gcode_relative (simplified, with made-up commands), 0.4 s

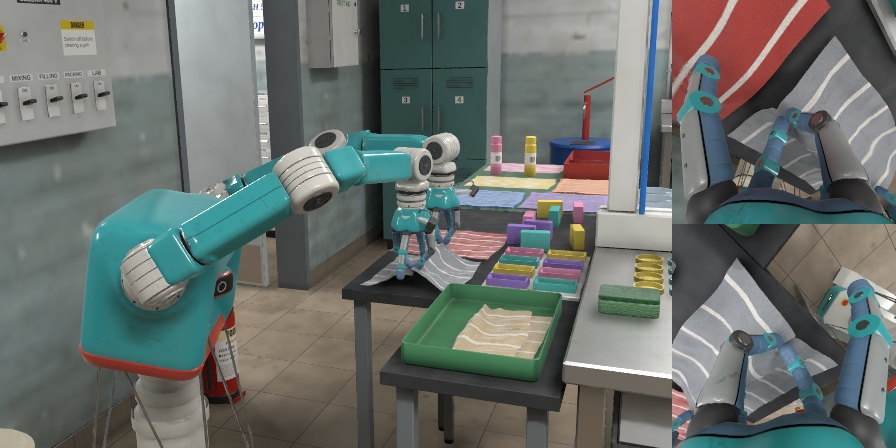R 554 -23 58, 1 -1 -100, -93 36 -1, 0, tips 0 -12 121, 79 0 120, 0 2 120, -79 0 120. L 633 176 60, 0 0 -100, 93 -37 0, 0, tips 0 11 125, 79 0 120, 0 -2 126, -81 0 119. Base. Camera 477 -1492 509, -5 97 -24, 100 5 -3

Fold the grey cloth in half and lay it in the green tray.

T1 G91 G1 X0.8 Y-0.6 Z29.6 A-0.8 B-2.0 C0.4 S0.4
T2 G91 G1 X1.8 Y-0.7 Z29.6 A-0.8 B-2.0 C0.1 S0.1
